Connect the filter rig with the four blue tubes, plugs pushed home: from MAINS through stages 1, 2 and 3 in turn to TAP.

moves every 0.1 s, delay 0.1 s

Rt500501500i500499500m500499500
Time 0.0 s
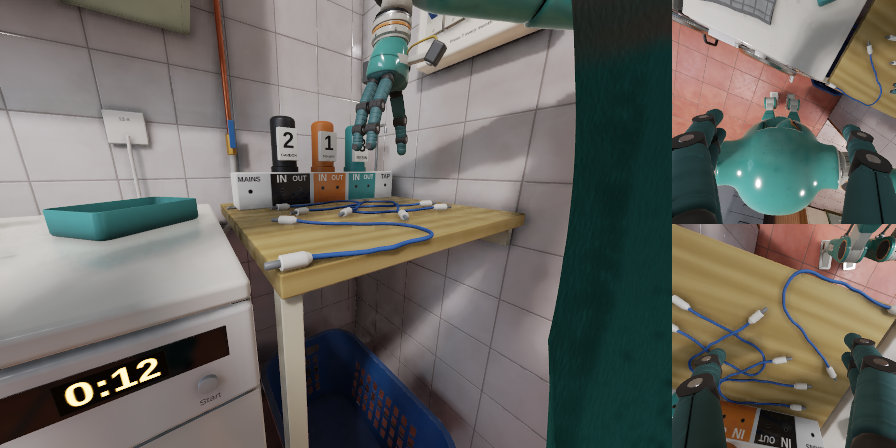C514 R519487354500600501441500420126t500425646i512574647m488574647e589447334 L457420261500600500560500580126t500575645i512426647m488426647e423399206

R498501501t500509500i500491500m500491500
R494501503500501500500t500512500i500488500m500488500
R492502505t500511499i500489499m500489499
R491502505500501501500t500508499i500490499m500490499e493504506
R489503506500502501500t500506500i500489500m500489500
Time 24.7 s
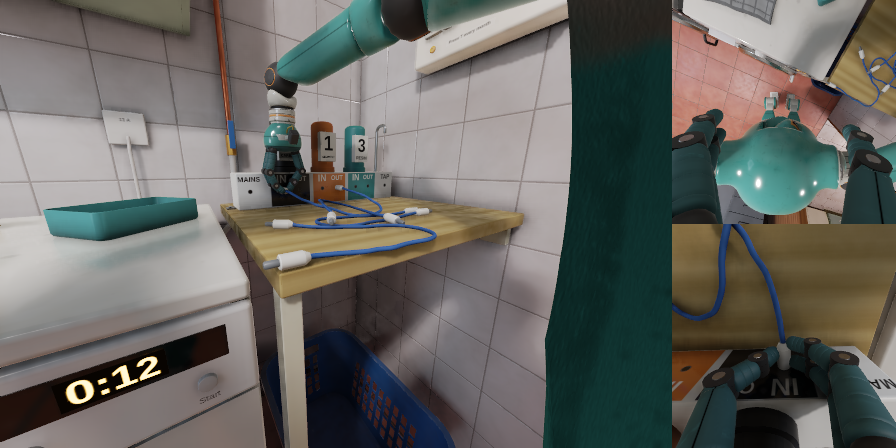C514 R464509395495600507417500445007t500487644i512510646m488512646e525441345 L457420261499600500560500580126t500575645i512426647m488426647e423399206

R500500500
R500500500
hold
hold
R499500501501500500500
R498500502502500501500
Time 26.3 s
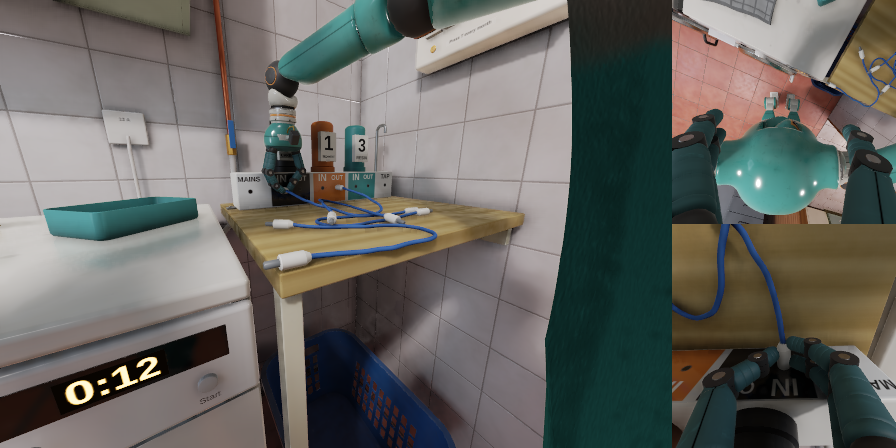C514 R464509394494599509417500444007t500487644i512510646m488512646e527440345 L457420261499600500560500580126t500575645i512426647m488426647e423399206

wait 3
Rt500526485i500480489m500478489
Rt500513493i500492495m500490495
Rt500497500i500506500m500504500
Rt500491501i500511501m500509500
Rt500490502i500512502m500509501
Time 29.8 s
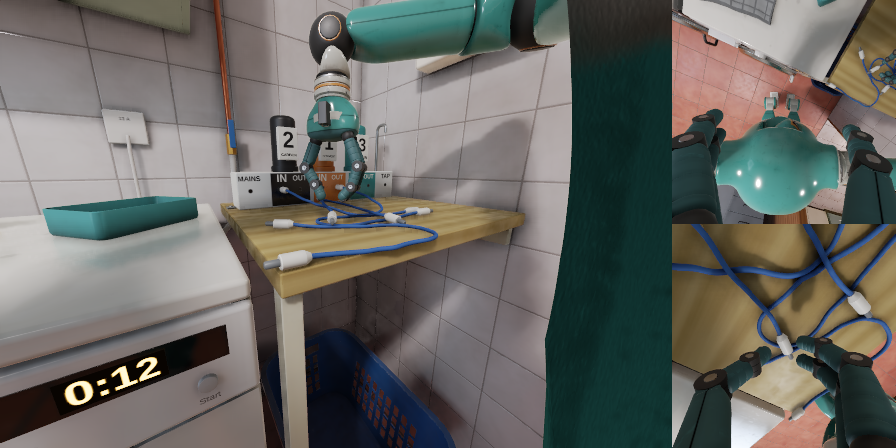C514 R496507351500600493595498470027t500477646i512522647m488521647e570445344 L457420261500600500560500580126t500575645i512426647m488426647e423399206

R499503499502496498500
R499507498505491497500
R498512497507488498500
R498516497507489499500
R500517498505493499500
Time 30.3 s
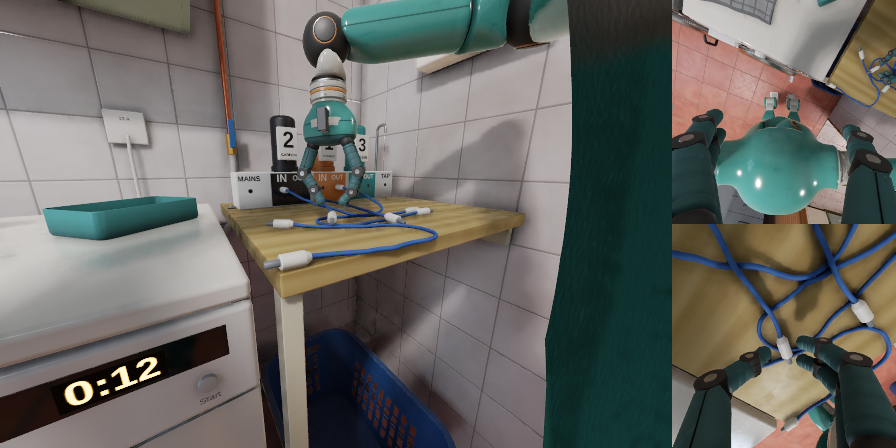C514 R495510350503600499598497480027t500477646i512522647m488521647e568444344 L457420261500600500560501580126t500575645i512426647m488426647e423399206

R500514499
R500508500
hold
hold
hold
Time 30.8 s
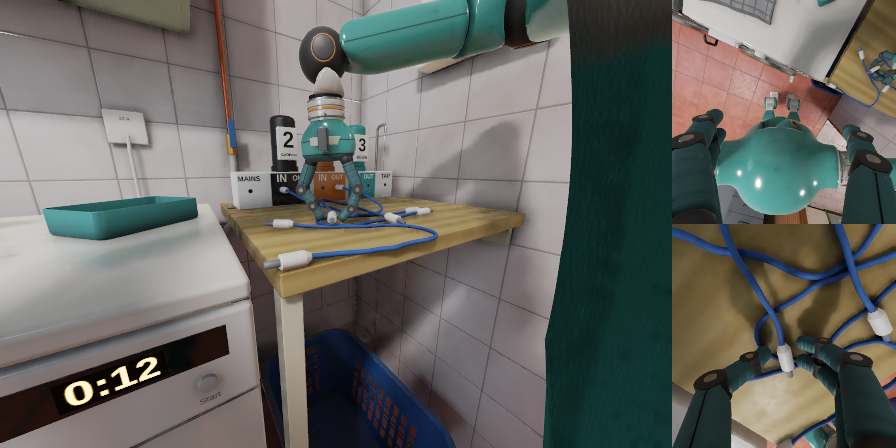C514 R495516350504600504599496486027t500477646i512522647m488521647e567444345 L457420261500600500560501580126t500575645i512426647m488426647e423399206

Rt500505500i500495500m500495500
hold
Rt500505500i500495500m500495500
Rt500505500i500495500m500495500
Rt500505500i500495500m500495500
Rt500501500i500495500m500499500
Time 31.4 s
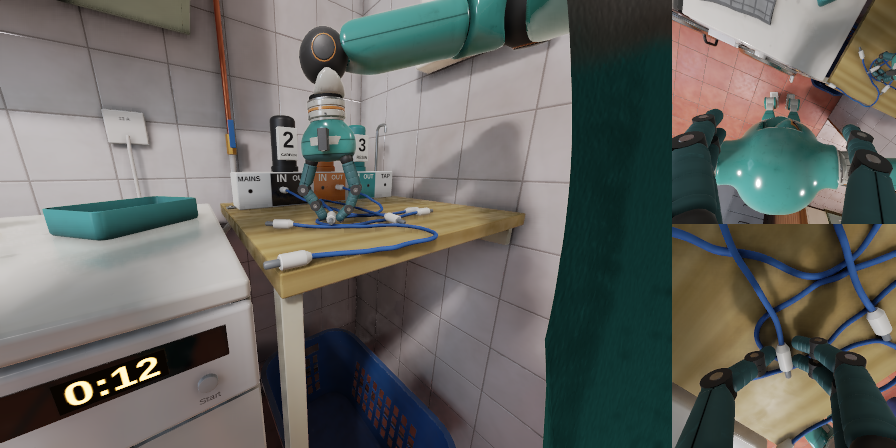C514 R495516350504600504599496486015t500483646i512516647m488516647e567444345 L457420261500600500560501580126t500575645i512426647m488426647e423399206

Ri500495500
Ri500495500
Ri500495500
Rt500508497i500496498m500494498
Rt500521490i500487493m500484493
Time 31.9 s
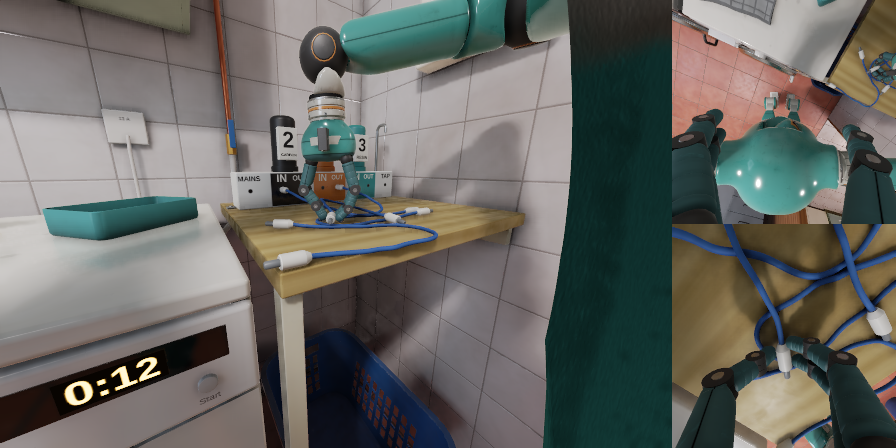C514 R495516350504600504599496486012t500483646i512510647m488515647e567444345 L457420261500600500560501580126t500575645i512426647m488426647e423399206

Rt500531483i500479488m500476489
Rt500532480i500476486m500474487
Ri500476487
Rt500530482
hold
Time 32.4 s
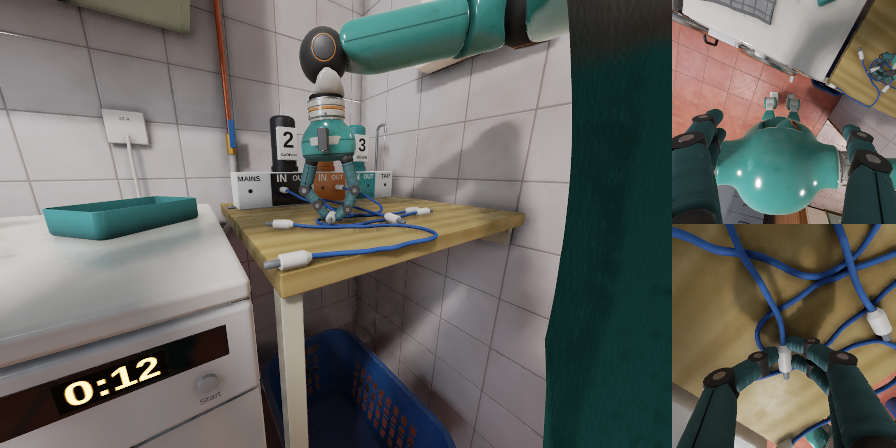C514 R495516350504600504599496486007t500487644i512510646m488513646e567444345 L457420261500600500560501580126t500575645i512426647m488426647e423399206

hold
R500491500
R500480501500501500500
R499468506499504500500
R499461513499509501500
R500462528498519502500
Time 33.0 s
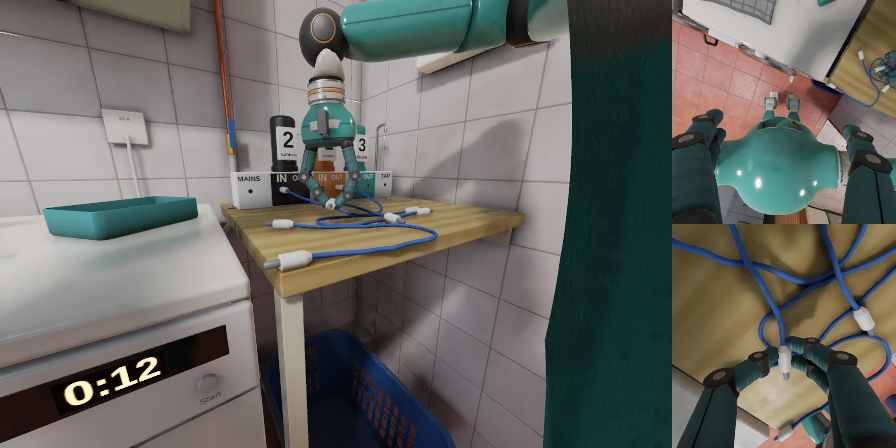C514 R495508351504600503599497483007t500487644i512510646m488513646e568444344 L457420261500600500560501580126t500575645i512426647m488426647e423399206

R500468542497530503500
R501475547497535503500
R501481544498536503500
R501490536499536502500
R501499529499537502500
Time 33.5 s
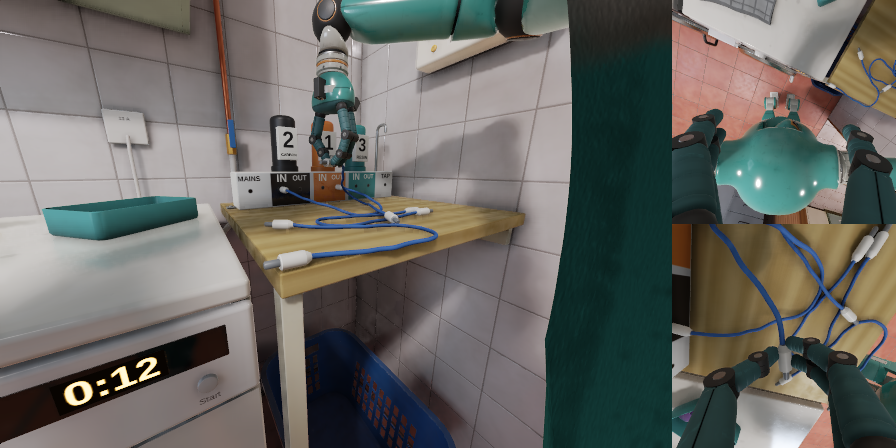C514 R495492371498600497577499436007t500487644i512510646m488513646e565442344 L457420261500600500560501580126t500575645i512426647m488426647e423399206

R502504524500537501500
R502505522500536501500e498503502
R502506522501536501500
R503507523501537501500
R501507521501537501500
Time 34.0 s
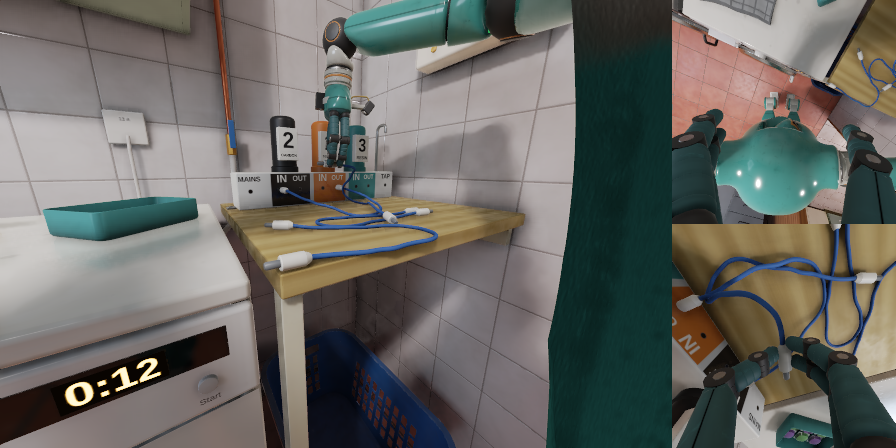C514 R496493385494600498519499402007t500487644i512510646m488513646e562442345 L457420261500600500560500580126t500575645i512426647m488426647e423399206

R501509520500537501500
R500513518501537500500
R500516516501536499500
R500518515500536499500
R499517515500536499500
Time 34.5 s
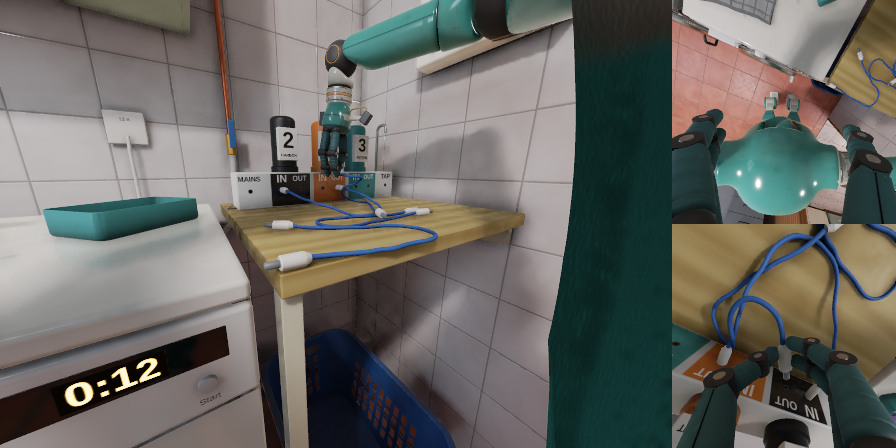C514 R496499395494600503452500412007t500487644i512510646m488513646e558441346 L457420261500600500560501580126t500575645i512426647m488426647e423399206

R499516514500532499500
R498515513500526500500
R496513512500516500500
R495510511
R496506507
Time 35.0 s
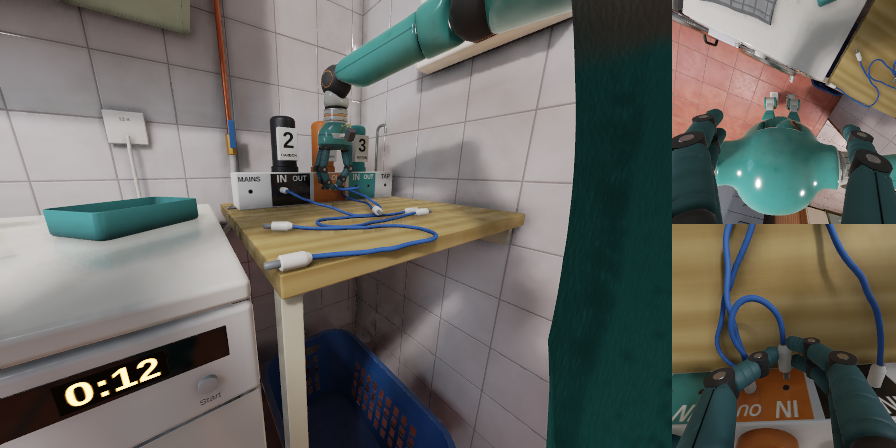C514 R494508403497600505414500449007t500487644i512510646m488513646e547441347 L457420261499600500560501580126t500575645i512426647m488426647e423399206

hold
hold
hold
hold
hold
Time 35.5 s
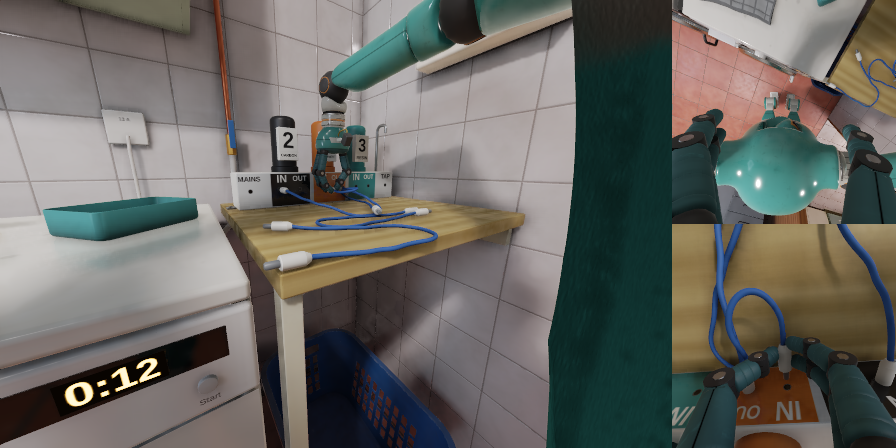C514 R494509404497600505414500448007t500487644i512510646m488513646e547441347 L457420261500600500560501580126t500575645i512426647m488426647e423399206

hold
R499499503
R497498505
R496499506
R497500505
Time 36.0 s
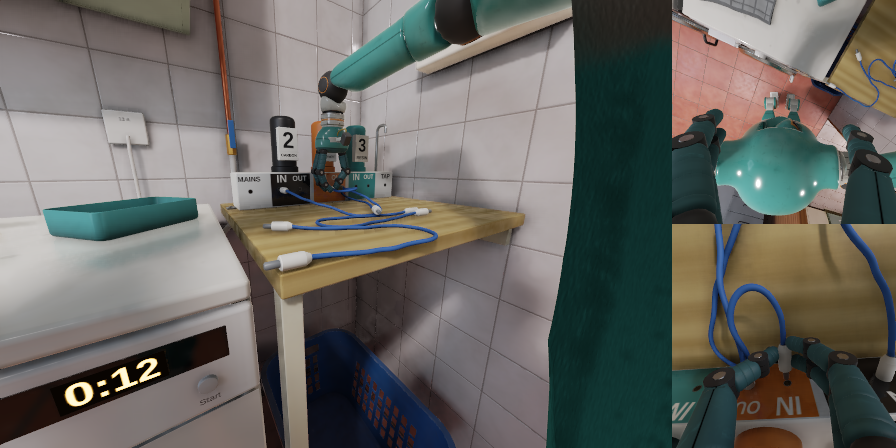C514 R493509405497600505414500448007t500487644i512510646m488513646e545442347 L457420261500600500560501580126t500575645i512426647m488426647e423399206

R498500505
R497499505
R496500505
R497500505
R498499504
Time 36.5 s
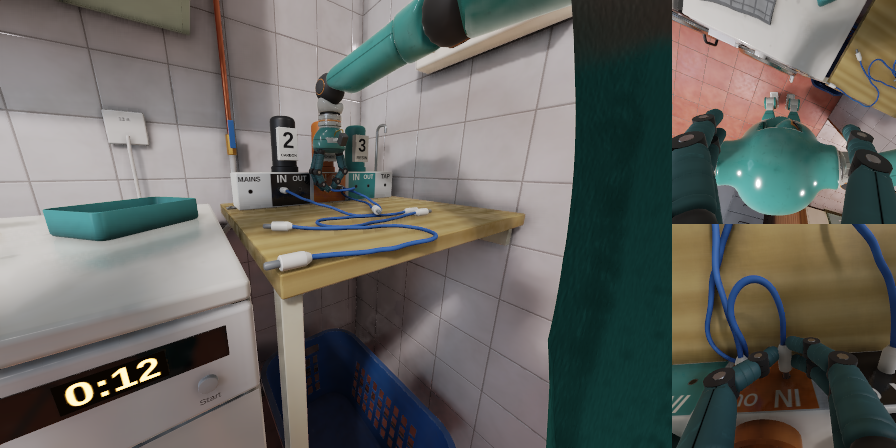C514 R491509408497600505414500448007t500487644i512510646m488513646e541442348 L457420261500600500560501580126t500575645i512426647m488426647e423399206

R499499503501499501500
hold
hold
R497499505
R495499509
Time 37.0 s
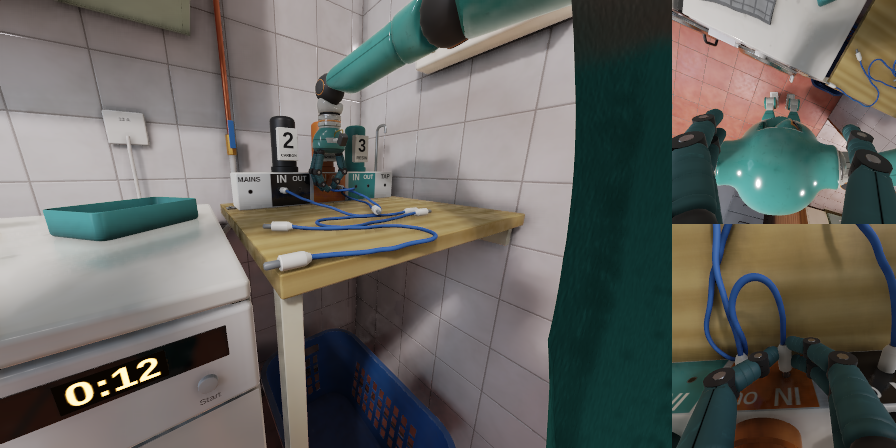C514 R491509408497600505415500448007t500487644i512510646m488513646e540443348 L457420261500600500560500580126t500575645i512426647m488426647e423399206

R494499510
R494499510
R494499510
hold
R496499507
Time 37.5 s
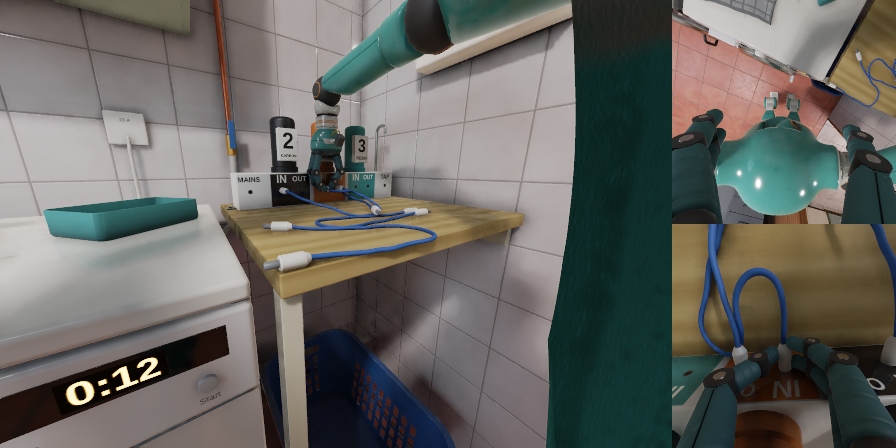C514 R490509411497600504415500447007t500487644i512510646m488513646e534445348 L457420261499600500560500580126t500575645i512426647m488426647e423399206

R497499507
R498499504
R499499502
R500499500
R501499499
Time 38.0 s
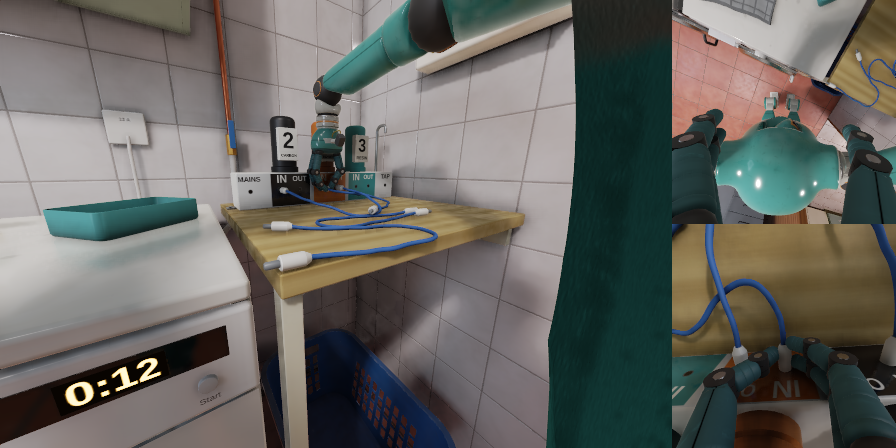C514 R490509410497600504415500448007t500487644i512510646m488513646e536444348 L457420261500600500560501580126t500575645i512426647m488426647e423399206

hold
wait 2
R500499500t500527485i500479489m500478489
R500499501t500513493i500491495m500489495
Rt500497499i500506499m500503499
R500498500t500490501i500511500m500508500
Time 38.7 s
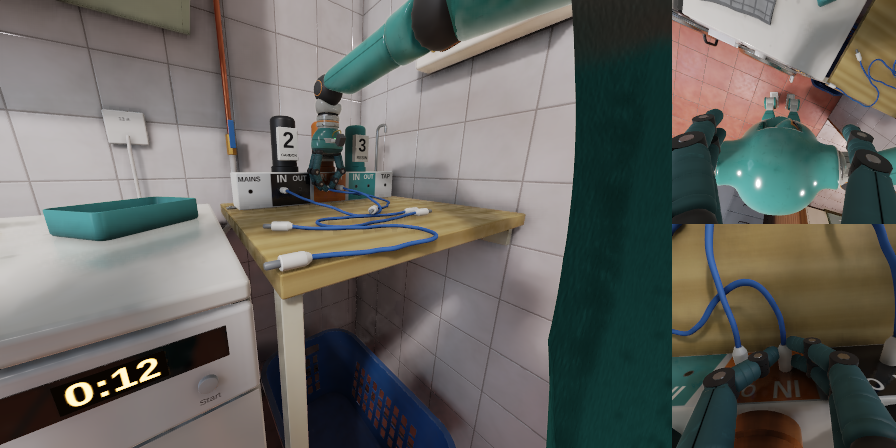C514 R490509410497600505415500448009t500487644i512511646m488514646e537443348 L457420261500600500560501580126t500575645i512426647m488426647e423399206

R501491498t500489502i500512501m500508501
R503483495500502500500i500508501m500506501
R506477490500509500500t500498500i500503500m500502500
R508476486500518500500
R510484485500530500500e522495499
